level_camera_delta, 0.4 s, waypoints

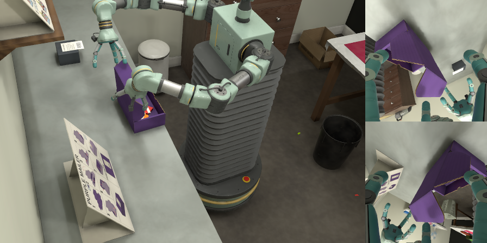R -254 1158 1483, 18 82 -54, 91 7 42, 142, tips 0 -79 147, 68 39 147, -68 40 147. L -145 1155 1266, -25 82 51, -92 -4 -38, 140, tips 0 78 146, 67 -39 147, -68 -39 147. Base. Camera 2269, 4 72 70, 100 -6 0

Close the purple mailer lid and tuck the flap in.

R501499501500500500499t500500500i500500500m501499500 L488503501500499501500i500500501m500500500 B500500500
